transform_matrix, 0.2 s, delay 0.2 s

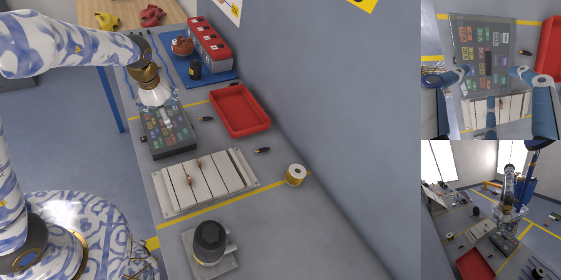R 345 376 132, 17 20 -96, 95 -29 11, 78, tips 0 -51 146, 38 22 147, -40 23 147. Camera 384 -188 677, 13 62 -77, 99 -14 5
matrix: 0.253 0.952 0.172 0.345 0.937 -0.285 0.204 0.376 0.243 0.110 -0.964 0.132; gripper: 0.078; thumb: 0.000 -0.051 0.146; index: 0.038 0.022 0.147; middle: -0.040 0.023 0.147

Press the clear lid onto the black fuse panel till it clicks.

matrix: 0.233 0.944 0.236 0.327 0.906 -0.298 0.301 0.352 0.354 0.143 -0.924 0.211; gripper: 0.082; thumb: 0.000 -0.049 0.146; index: 0.043 0.024 0.147; middle: -0.043 0.025 0.147
